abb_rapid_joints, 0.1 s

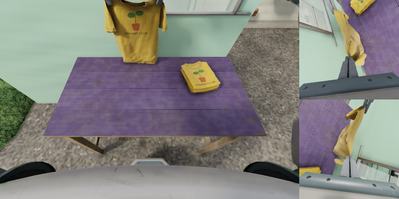R joints 108 20 -96 68 -81 67 -54, 818 -42 395, 39 31 -87, 88 17 45, 2. L joints 109 33 -99 71 105 -67 -66, 818 185 396, 39 -31 -87, -88 17 -45, 3. Torso joints 741. Base. Head 0 58. Camera 126 1 651, 53 0 -85, 0 -100 0
T_ROB_R: MoveAbsJ [107.6,19.6,-95.8,68.3,-80.6,66.8,-54.4], vmax, fine, tool0;
T_ROB_R: g_MoveTo 2.4;
T_ROB_L: MoveAbsJ [109.5,32.7,-99.3,71.3,104.8,-66.6,-65.8], vmax, fine, tool0;
T_ROB_L: g_MoveTo 2.5;
Set_torso [740.7];
Set_base [0.0,0.0,0.0];
Set_head [0.0,57.9];

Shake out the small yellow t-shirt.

T_ROB_R: MoveAbsJ [106.9,22.1,-96.9,75.7,-81.6,65.7,-49.3], vmax, fine, tool0;
T_ROB_R: g_MoveTo 0.0;
T_ROB_L: MoveAbsJ [108.8,36.1,-100.0,79.0,103.3,-65.0,-61.3], vmax, fine, tool0;
T_ROB_L: g_MoveTo 0.0;
Set_base [0.0,-0.1,0.0];
